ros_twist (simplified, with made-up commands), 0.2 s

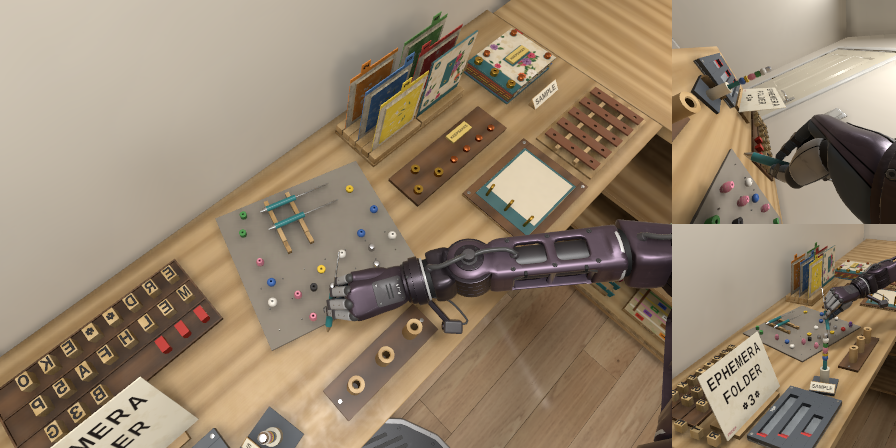R 417 -4 112, 36 54 -76, -15 84 52, 1, tips 13 29 104, 14 48 106, 5 37 56, -8 34 50, -18 34 45. Camera 269 70 737, 39 -18 -90, -37 -93 3

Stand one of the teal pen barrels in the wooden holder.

twist: {linear: {x: -0.108, y: 0.004, z: 0.026}, angular: {x: -0.18, y: -0.90, z: 0.86}}
gripper: {position: 0.000}
thumb: {thumb_x: 0.000, thumb_y: -0.005, thumb_z: 0.005}
index: {index_x: 0.000, index_y: 0.000, index_z: 0.000}
middle: {middle_x: 0.000, middle_y: 0.000, middle_z: 0.000}
ring: {ring_x: 0.000, ring_y: 0.000, ring_z: 0.000}
little: {little_x: 0.000, little_y: 0.000, little_z: 0.000}
